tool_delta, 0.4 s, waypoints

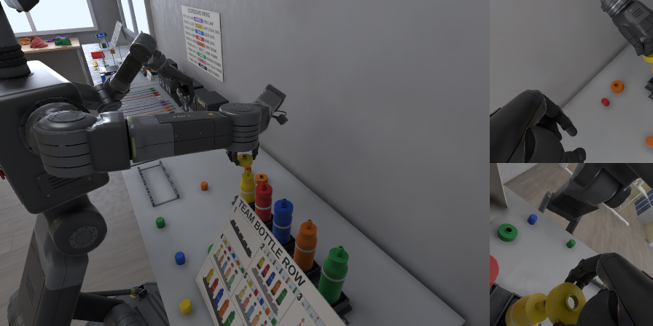R -7 522 809, 0 100 2, -91 0 -41, 47, tips 16 16 124, 24 78 125, 6 78 125, -10 42 56, -22 42 51. L -227 382 977, 0 100 0, -95 0 -32, 8, tips 15 -30 125, 15 -63 126, 6 -43 75, -10 -40 66, -22 -39 59. Base. Camera 732, -1 56 83, 100 1 0

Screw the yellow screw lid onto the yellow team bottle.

R520499505499502471486t503538488i498480496m500479494r500499501l500500500 L500500500t500500500i501500500m500500499r500500500l500500500 B500500500
